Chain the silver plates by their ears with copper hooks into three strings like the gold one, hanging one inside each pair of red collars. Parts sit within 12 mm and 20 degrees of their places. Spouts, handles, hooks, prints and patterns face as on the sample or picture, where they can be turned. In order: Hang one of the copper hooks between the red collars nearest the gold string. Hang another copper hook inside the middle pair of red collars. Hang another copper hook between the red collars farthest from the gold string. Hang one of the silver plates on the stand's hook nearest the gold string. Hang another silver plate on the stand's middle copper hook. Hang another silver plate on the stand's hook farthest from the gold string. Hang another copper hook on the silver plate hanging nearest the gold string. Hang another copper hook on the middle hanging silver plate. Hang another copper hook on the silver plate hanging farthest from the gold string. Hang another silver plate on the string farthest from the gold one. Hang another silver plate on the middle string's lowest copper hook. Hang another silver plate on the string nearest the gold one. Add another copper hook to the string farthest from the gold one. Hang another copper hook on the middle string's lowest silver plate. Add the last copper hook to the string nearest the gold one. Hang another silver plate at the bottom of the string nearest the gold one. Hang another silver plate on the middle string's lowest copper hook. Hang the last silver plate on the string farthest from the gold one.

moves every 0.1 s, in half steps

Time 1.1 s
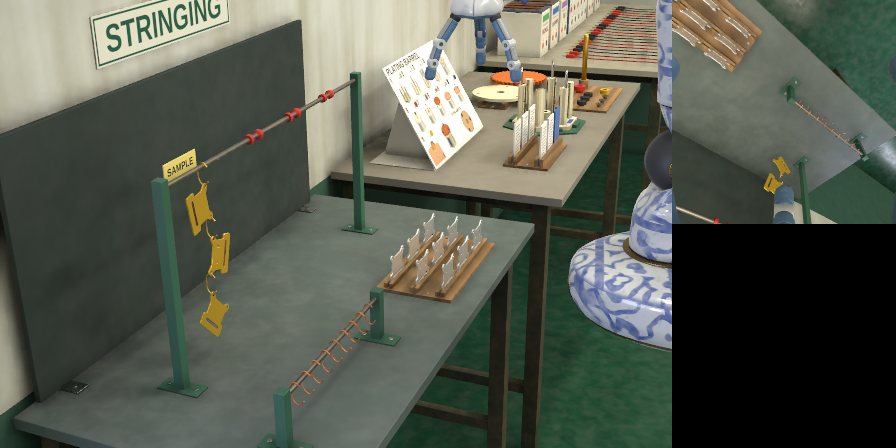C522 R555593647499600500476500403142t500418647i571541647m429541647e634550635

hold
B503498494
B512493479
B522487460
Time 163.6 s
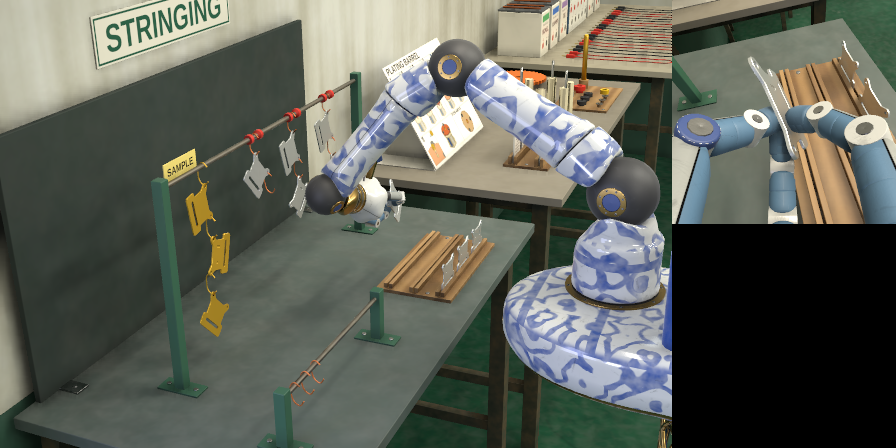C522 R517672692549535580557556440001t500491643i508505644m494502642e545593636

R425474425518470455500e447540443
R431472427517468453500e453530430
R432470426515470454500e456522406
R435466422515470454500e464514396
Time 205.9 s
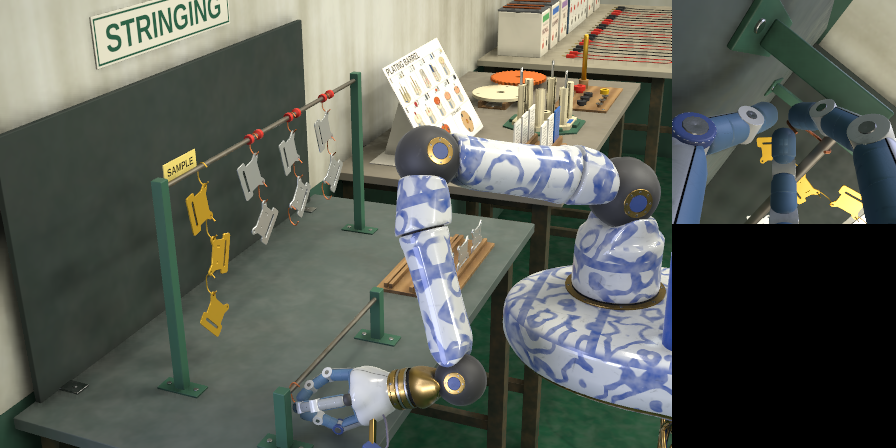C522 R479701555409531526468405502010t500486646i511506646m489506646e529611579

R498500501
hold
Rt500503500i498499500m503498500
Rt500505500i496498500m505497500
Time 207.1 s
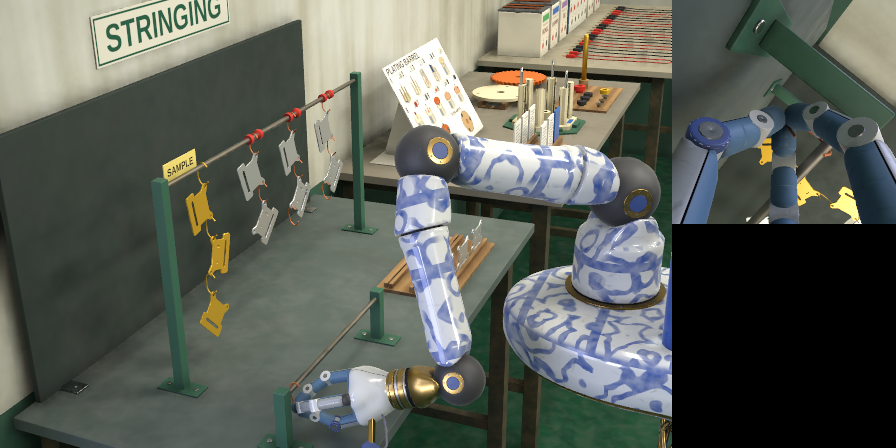C522 R479701556409531526468405503000t500493646i508504647m494503647e529611579

R499488507489516504500
R497488511488520500500
R495494512492518493500e496496518
R494498513495516487500
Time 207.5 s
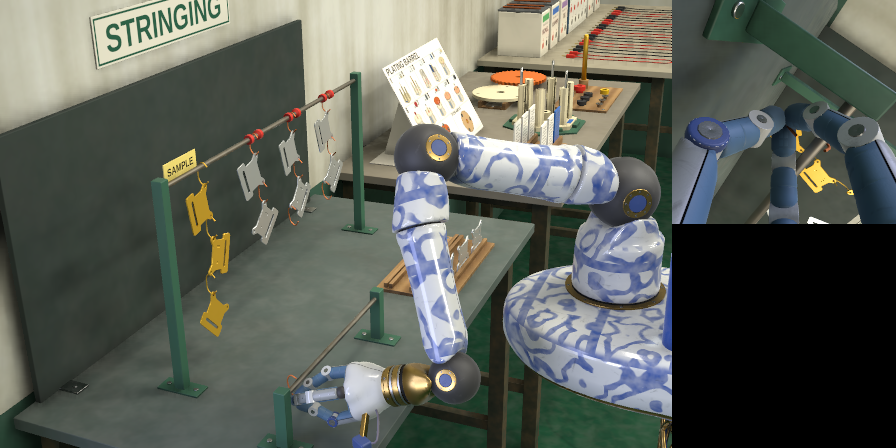C522 R478700558412534534469406513000t500493646i508504647m494503646e528611581

R493504511495512482500m502499499
R495510507492508477500
R501516502487502473500
R513518495485500469500
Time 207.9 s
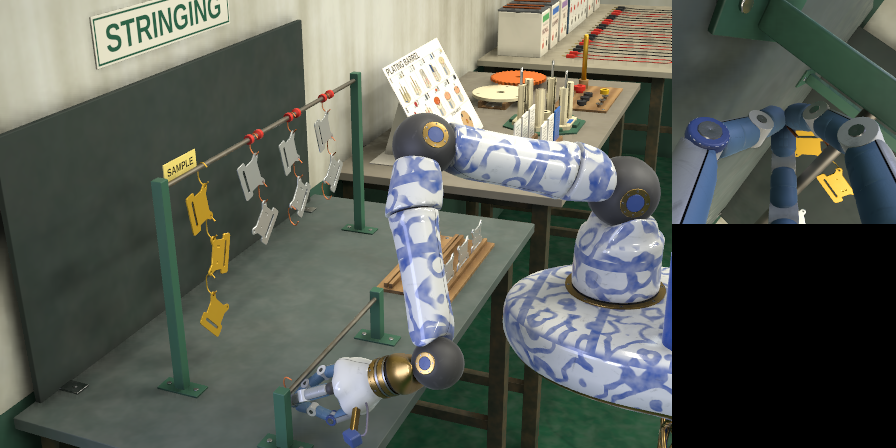C522 R478702559421549537456413521000t500493646i508504647m493503647e528608587

R525516491487500468500
R533504486490500474500t500501500i496499498
R538490483491500480500
R540474482494500490500e509476511
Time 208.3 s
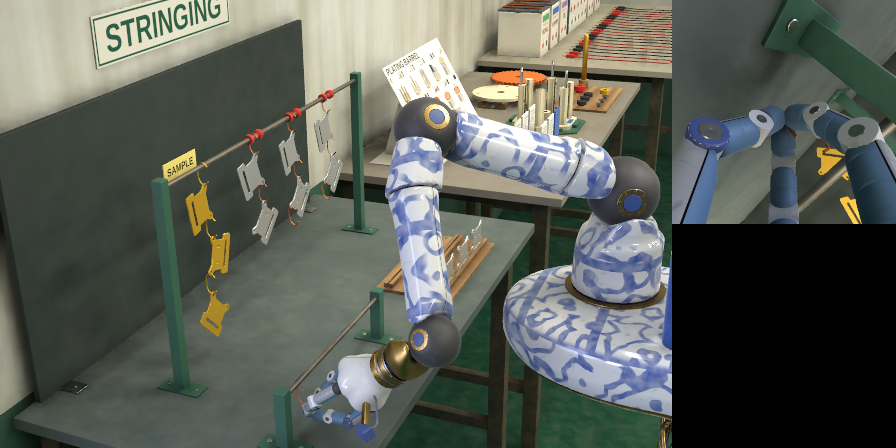C522 R484704556431565532441424527000t500492646i508504646m493503647e530603592

R537462484
R524440489
R510426497
R503446501
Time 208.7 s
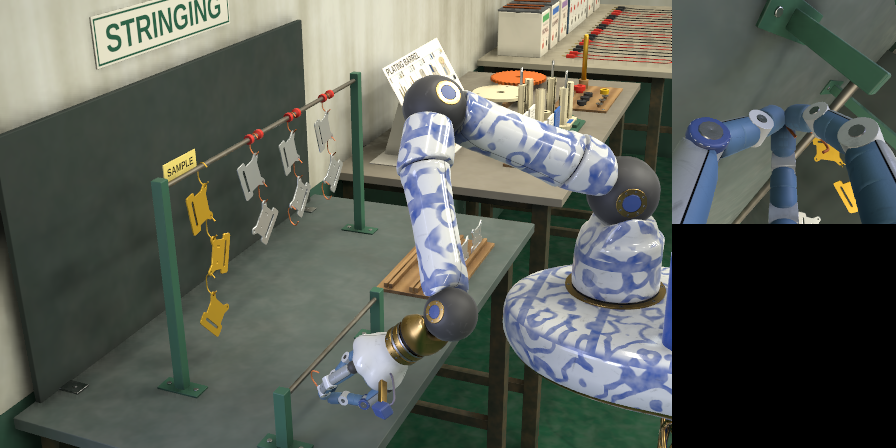C522 R490692554432567531440426528000t500492647i508504646m493503647e534594593

hold
hold
hold
R497474539501498506500
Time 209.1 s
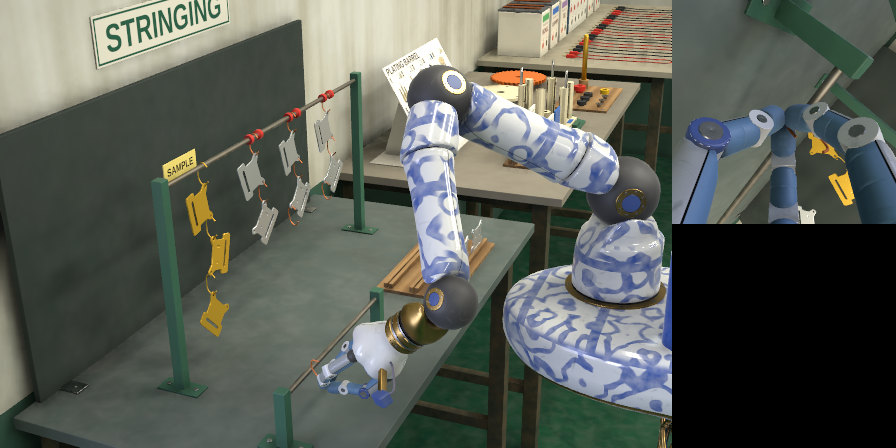C522 R490690554432567531439426528000t500492647i508504646m493503647e535592594

R492450576502498512500e531452558
R487444599502496515500
R484456601502494512500
R479466604505494509500
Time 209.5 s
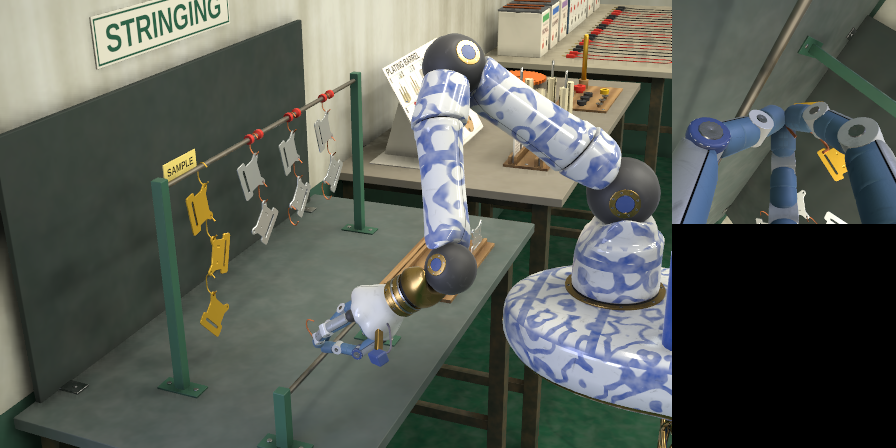C522 R487680572426560530446420525000t500492647i508504646m493503647e543581607

R473476607505494504500e544464569
R469488607505494502500e540476570
R465494608506492499500e539482565
R464500606506492494500e538486559
